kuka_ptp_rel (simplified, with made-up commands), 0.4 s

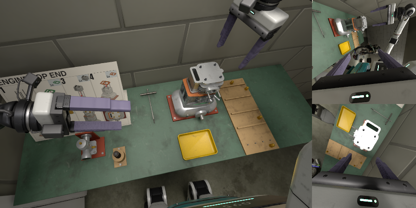R joints 118 23 -102 63 -67 101 -73, 550 -172 312, 0 0 -100, 92 38 0, 97. L joints 105 88 -97 112 -21 70 -163, 360 200 334, 0 -94 -34, 1 -34 94, 110. Torso joints 330. Base. Camera 204 136 708, 44 -7 -90, -14 -99 1

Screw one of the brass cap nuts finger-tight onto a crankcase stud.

R: PTP_REL {A1 -3.97, A2 4.10, A3 -0.10, A4 -4.95, A5 -4.43, A6 -0.41, A7 -24.95}
L: PTP_REL {A1 -0.01, A2 -0.05, A3 -0.01, A4 0.04, A5 -0.04, A6 -0.08, A7 0.02}
